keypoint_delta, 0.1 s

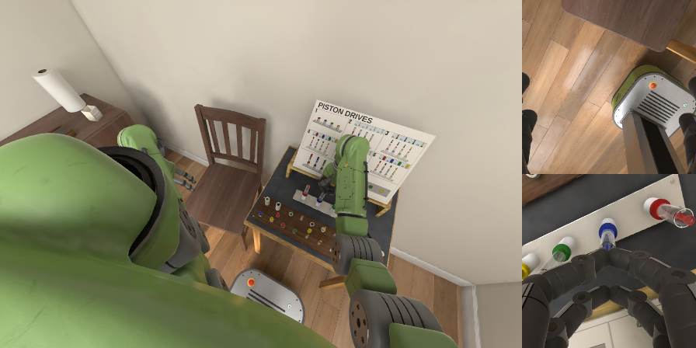R 280 697 387, 0 100 0, -63 0 77, 0, tips 18 -5 145, 18 6 146, -18 6 146, -18 -6 146. L -338 639 366, 0 100 0, 100 0 4, 126, tips 18 74 147, 18 -74 147, -18 -74 147, -18 74 147. Base. Camera 823, 0 83 55, 100 0 0

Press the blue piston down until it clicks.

R499493500500501501499501500t500500500i500495498m500495497r500505497 L500500501501500500501500500 B500500500
